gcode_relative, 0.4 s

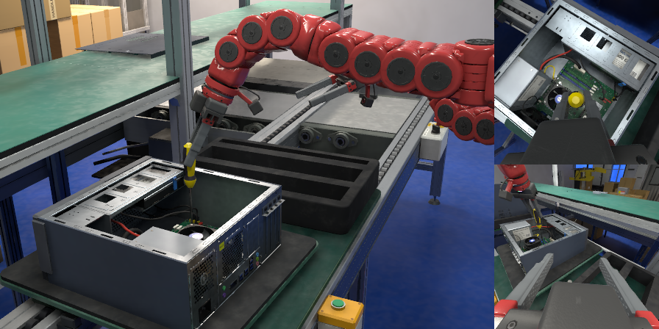R 703 -183 1127, 70 64 -32, 67 -74 -4, 80. L 822 189 1085, 36 25 -90, 59 -81 1, 23. Camera 238 1121 1518, 40 -83 -38, -90 -43 -1

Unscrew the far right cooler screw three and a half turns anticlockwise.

T1 G91 G1 X0.1 Y0.3 Z0.0
T2 G91 G1 X2.8 Y1.3 Z0.5 A0.4 B0.5 C-28.1 S0.0
